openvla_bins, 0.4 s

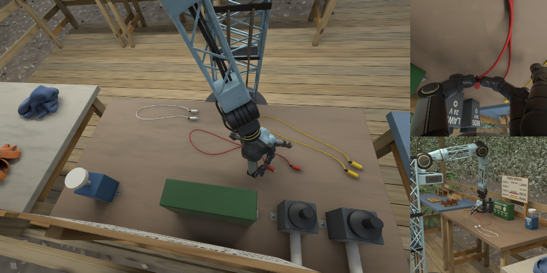R 223 104 674, 47 62 63, 61 -74 28, 6, tips 0 -18 160, 30 110 168, 0 12 160, -30 108 170. Camera 698, -13 -49 -86

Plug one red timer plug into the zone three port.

126 124 123 128 128 128 0 128 128 128 128 120 132 128 128 128 128 126 129
